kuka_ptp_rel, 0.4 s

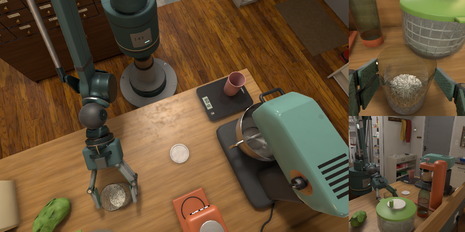R joints 25 36 152 23 34 -27, 925 -338 68, 84 -15 -52, -17 -98 0, 116. Torso joints 190. Camera 948 -135 806, -30 13 -95, 38 92 1

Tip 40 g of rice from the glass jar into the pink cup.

PTP_REL {A1 -0.03, A2 1.05, A3 0.56, A4 -0.06, A5 0.01, A6 0.07}
